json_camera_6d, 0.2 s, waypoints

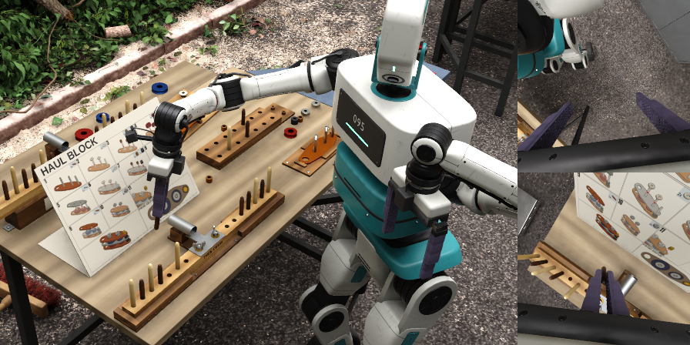R -245 92 1779, -17 84 52, 16 -49 85, 10. L 297 153 1454, -5 79 61, 40 57 -71, 128. Base. Camera 1319, 5 -79 -61
{"right": {"position": [-0.245, 0.092, 1.779], "rotation": [-0.971, -0.232, 0.052, 0.163, -0.493, 0.854], "gripper": 0.010}, "left": {"position": [0.297, 0.153, 1.454], "rotation": [0.914, -0.212, 0.344, 0.402, 0.574, -0.713], "gripper": 0.128}, "base": [0.000, 0.000, 0.000]}

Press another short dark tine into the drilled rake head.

{"right": {"position": [-0.237, 0.142, 1.745], "rotation": [-0.993, -0.094, -0.078, -0.012, -0.562, 0.827], "gripper": 0.000}, "left": {"position": [0.297, 0.153, 1.454], "rotation": [0.914, -0.213, 0.344, 0.402, 0.576, -0.712], "gripper": 0.128}, "base": [0.000, 0.000, 0.000]}
